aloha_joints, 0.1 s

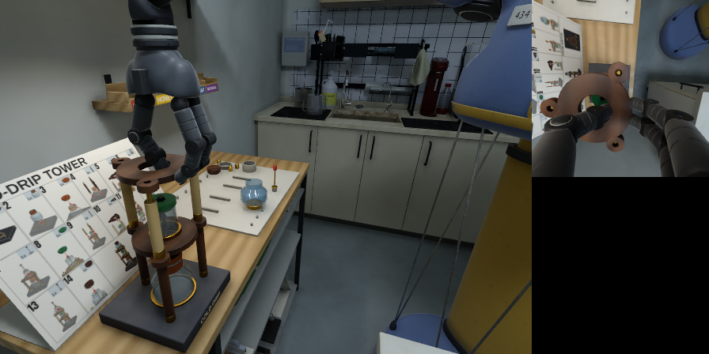R joints 107 3 -121 67 -69 27 7, 919 60 317, -1 -1 -100, -85 53 1, 23, tips 0 -23 176, 15 22 177, -15 22 178. Torso joints 846. Base. Camera 873 518 492, -21 -89 -40, -97 23 1
[1.859, 0.051, -2.107, 1.170, -1.205, 0.468, 0.115, 0.15, 0.000, -0.023, 0.176, 0.015, 0.022, 0.177, -0.015, 0.022, 0.178, 0.846, 0.000, 0.000, 0.000]

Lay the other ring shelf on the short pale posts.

[1.847, 0.051, -2.109, 1.169, -1.199, 0.458, 0.117, 0.05, 0.000, 0.003, 0.165, 0.015, 0.001, 0.169, -0.015, 0.001, 0.169, 0.846, 0.000, 0.000, 0.000]
